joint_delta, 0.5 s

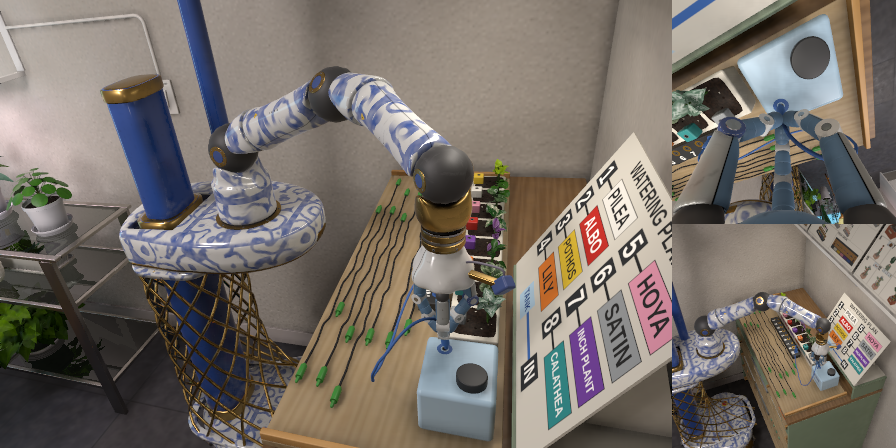R joints 14 61 -49 56 41 78 92, 560 -347 144, 0 -2 -100, -82 -57 2, 2, tips 0 -10 144, 7 2 146, -9 3 146. Torso joints 582. Base. Camera 622 -910 661, -31 81 -50, 95 29 -11

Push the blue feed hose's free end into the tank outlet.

R502514506496504494503498t500502500i492497497m510497497 T499 B500500500
